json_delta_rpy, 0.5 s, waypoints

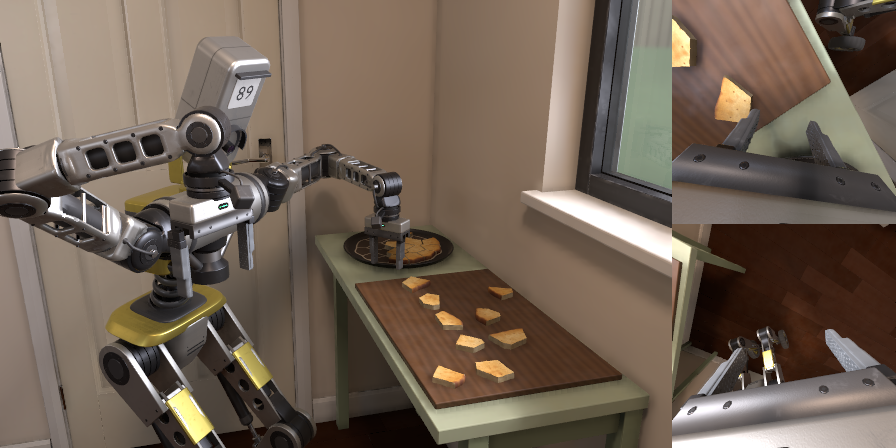R 358 -345 317, 0 0 -100, -13 -99 0, 110. L 304 389 69, 0 0 -100, -99 13 0, 66. Base. Camera 900 -971 650, -46 83 -31, 88 48 -2

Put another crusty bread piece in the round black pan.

{"left": {"position": {"x": -0.1, "y": 0.4, "z": 0.0}}, "base": {"forward": 56.6, "left": 0.0, "turn_left": 0.1}}
